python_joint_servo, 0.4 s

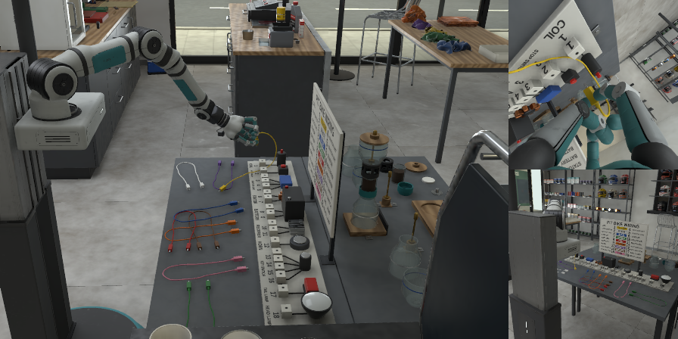R joints -45 74 69 72 -34 -37, 710 456 137, 82 7 -57, 57 -5 82, 38, tips 0 28 99, 12 -3 142, 16 21 108, -16 21 108, -12 -2 142. Torso joints 861. Base. Camera 561 -1636 1022, 6 90 -44, 100 -6 2
arm.servo_j([-0.778, 1.300, 1.209, 1.249, -0.587, -0.651])
arm.gripper.move(0.038)
arm.move_thumb(0.000, 0.028, 0.099)
arm.move_index(0.012, -0.003, 0.142)
arm.move_middle(0.016, 0.021, 0.108)
arm.move_ring(-0.016, 0.021, 0.108)
arm.move_little(-0.012, -0.002, 0.142)
torso.move(0.861)
base.move(0.000, 0.000, 0.000)

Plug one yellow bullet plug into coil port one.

arm.servo_j([-0.787, 1.441, 1.000, 1.345, -0.624, -0.814])
arm.move_thumb(0.000, 0.028, 0.100)
arm.move_index(0.000, -0.002, 0.135)
arm.move_middle(0.016, 0.022, 0.109)
arm.move_ring(-0.016, 0.022, 0.109)
arm.move_little(0.000, -0.002, 0.136)
